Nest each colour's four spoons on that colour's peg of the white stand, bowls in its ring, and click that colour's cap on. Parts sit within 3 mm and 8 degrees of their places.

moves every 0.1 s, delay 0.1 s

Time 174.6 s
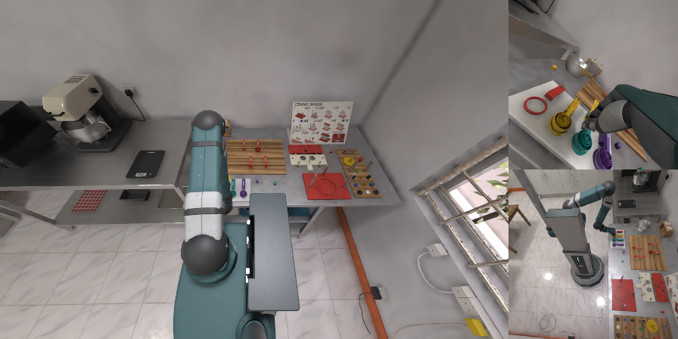C553 R456712372498596528494472596000t518542625i517552626m507543565e460584354 E410553

R484500500496496500500
R490501500497497500500
R494501501498498500500
R497503501
R499505500
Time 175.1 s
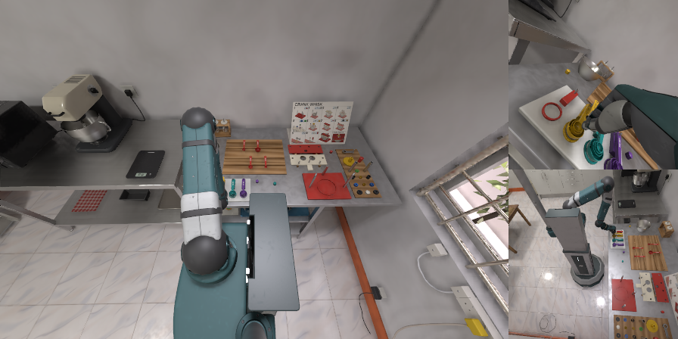C553 R450712372497597522488477597000t518542625i517552626m507543565e456582353 E410553

R500506499
R500506500
R500507500
R500508500
R500507500
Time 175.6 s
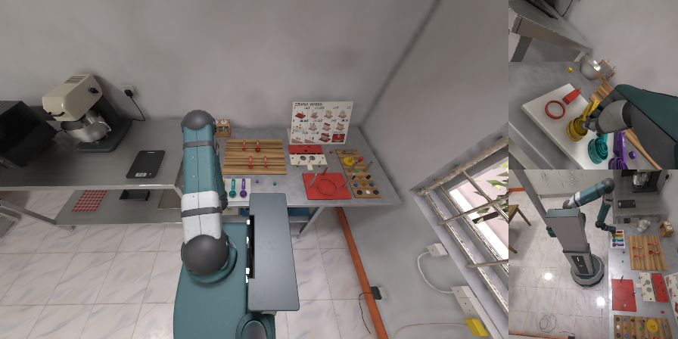C553 R450716372496597522488478597000t518542625i517552626m507543565e456586355 E410553

R500506500
hold
hold
hold
Rt500508498i501492498
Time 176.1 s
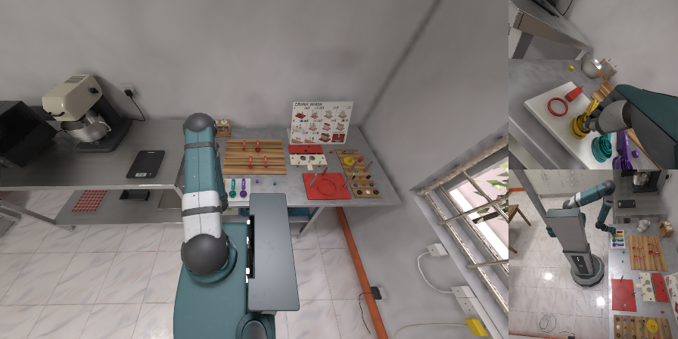C553 R450718372496597522488477597000t518542625i517552626m507543565e456588355 E410553

Rt500499500i500501500
Rt500497499i500503500
Rt501495499i500505500
Rt500491499i499509499m500500502
Rt499493500i499507500m500500506
